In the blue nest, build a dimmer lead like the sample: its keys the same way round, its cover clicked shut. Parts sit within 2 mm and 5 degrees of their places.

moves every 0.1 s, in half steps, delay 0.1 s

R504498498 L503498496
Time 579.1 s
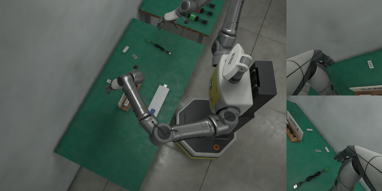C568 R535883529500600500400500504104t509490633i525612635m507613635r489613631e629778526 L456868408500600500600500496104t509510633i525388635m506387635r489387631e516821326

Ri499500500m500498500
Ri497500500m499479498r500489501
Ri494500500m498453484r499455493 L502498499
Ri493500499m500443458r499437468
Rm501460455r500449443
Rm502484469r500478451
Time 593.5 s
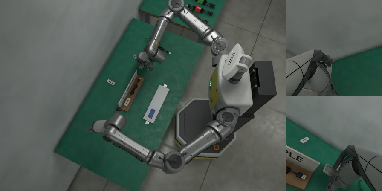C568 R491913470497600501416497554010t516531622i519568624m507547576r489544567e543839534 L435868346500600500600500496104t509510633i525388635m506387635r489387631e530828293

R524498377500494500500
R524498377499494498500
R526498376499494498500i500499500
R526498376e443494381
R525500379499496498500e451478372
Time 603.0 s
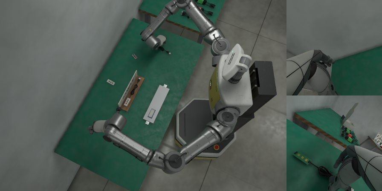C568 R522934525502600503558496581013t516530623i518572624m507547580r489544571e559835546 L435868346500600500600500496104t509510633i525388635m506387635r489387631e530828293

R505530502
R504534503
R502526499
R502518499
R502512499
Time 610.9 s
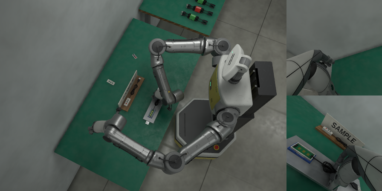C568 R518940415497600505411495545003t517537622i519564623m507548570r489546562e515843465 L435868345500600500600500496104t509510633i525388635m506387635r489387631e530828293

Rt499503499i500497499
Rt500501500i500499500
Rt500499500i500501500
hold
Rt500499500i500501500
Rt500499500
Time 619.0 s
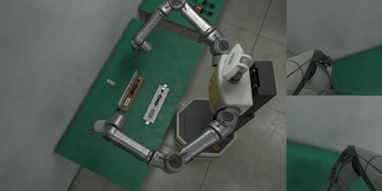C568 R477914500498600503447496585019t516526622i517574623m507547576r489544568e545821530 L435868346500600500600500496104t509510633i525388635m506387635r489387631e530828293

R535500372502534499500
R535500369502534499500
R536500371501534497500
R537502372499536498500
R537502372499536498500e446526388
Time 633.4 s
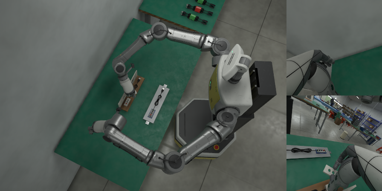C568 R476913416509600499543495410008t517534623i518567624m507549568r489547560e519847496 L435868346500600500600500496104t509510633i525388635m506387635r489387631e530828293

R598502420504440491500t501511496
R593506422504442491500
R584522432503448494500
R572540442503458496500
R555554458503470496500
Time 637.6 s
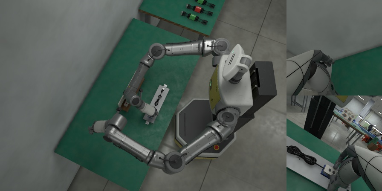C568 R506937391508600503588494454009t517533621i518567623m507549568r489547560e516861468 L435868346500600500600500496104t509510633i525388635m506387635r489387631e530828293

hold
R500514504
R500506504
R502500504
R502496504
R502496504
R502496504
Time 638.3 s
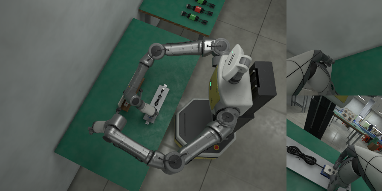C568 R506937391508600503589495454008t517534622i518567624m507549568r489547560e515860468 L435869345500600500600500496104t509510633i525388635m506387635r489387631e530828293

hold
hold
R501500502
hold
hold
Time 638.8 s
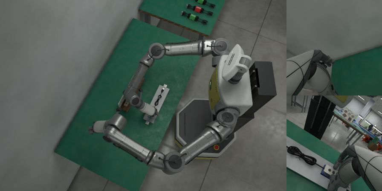C568 R506937391508600503589495454008t517534622i518567624m507549568r489547560e515860469 L435868346500600500600500496104t509510633i525388635m506387635r489387631e530828293

hold
Rt500505499i501494498
Rt500499500i500499500
Ri500501500
hold
Rt500498500i500502500
R504500503
Rt499495500i499506500m500500501r500500501
Rt499492500i499510499m500499505r500498505
Ri499507499m500499506r500497507
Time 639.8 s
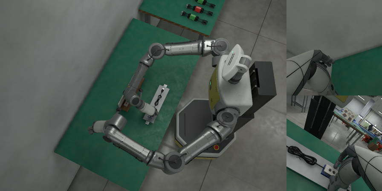C568 R506937392508600503588495454017t516528622i517574624m507549569r489546562e515860469 L435868346500600500600500496104t509510633i525388635m506387635r489387631e530828293

Ri500503500m500500506r500498507
Rt500499500m500500506r500499505
Ri500499500m500499505r500500503
R503488501m500499504r500500502
R502468499
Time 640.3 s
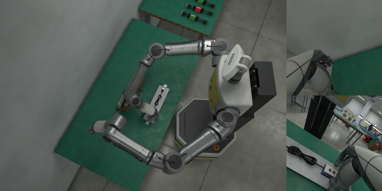C568 R506936391508600503588495454021t515525622i517577623m507547579r489544570e515860469 L435868346500600500600500496104t509510633i525388635m506387635r489387631e530828293

R497446495
R488430486496500502500m500500501
R482424478495500503500
R477430474495500503500
R480440474495500503500
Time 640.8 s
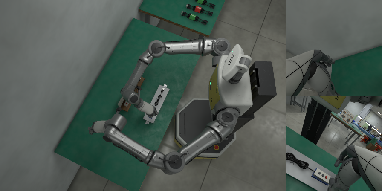C568 R502920387506600501589495454021t515525622i517577623m507547580r489544571e515851467 L435868346500600500600500496104t509510633i525388635m506387635r489387631e530828293

R484450479495500503500
R488462486
R494476492498500501500
R498486496
R500494500498500501500
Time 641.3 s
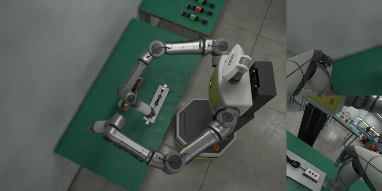C568 R499912383505600498589495454021t515525622i517577623m507547580r489544571e515847464 L435868346500600500600500496104t509510633i525388635m506387635r489387631e530828293

hold
hold
R504498503
hold
hold
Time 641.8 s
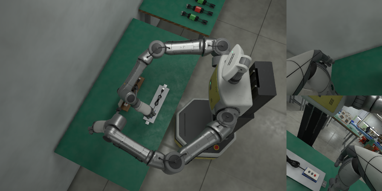C568 R499911383505600497589495454021t515525622i517577623m507547580r489544571e515847464 L435868346500600500600500496104t509510633i525388635m506387635r489387631e530828293

hold
hold
hold
hold
hold
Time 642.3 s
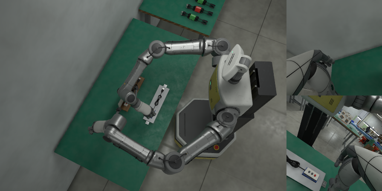C568 R499911383505600497589495454021t515525622i517577623m507547580r489544571e515847464 L435868346500600500600500496104t509510633i525388635m506387635r489387631e530828293

done
